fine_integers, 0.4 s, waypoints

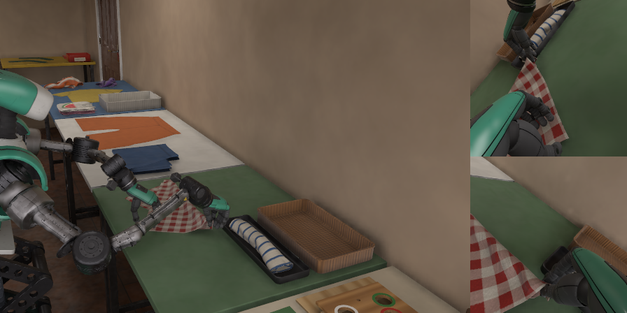R 658 -262 44, 5 23 -97, 94 31 12, 0, tips 14 42 125, 20 54 126, 4 51 126, -12 47 122, -28 49 109. L 476 -142 22, -1 0 -100, -88 47 1, 34, tips 15 -22 124, 21 -71 125, 4 -71 126, -13 -72 122, -27 -74 109. Base. Camera 68 -1526 768, 44 83 -33, 89 -46 3
65832,-26201,4385,-17680,-24599,-3265,0,1400,4247,12550,1957,5359,12649,422,5064,12589,-1248,4711,12206,-2780,4911,10938,47567,-14234,2188,16157,-26863,-124,3409,1480,-2218,12436,2112,-7134,12508,367,-7121,12551,-1254,-7230,12190,-2727,-7408,10933,0,0,0

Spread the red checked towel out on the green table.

65827,-26195,4432,-17677,-24609,-3266,0,1852,7267,11198,1952,3349,11802,484,4174,12142,-1247,4752,12204,-2777,4984,10936,47597,-14253,1799,16056,-26926,-122,3424,1475,-2229,12437,2114,-7123,12508,364,-7114,12555,-1257,-7235,12186,-2779,-7363,10869,0,2,4
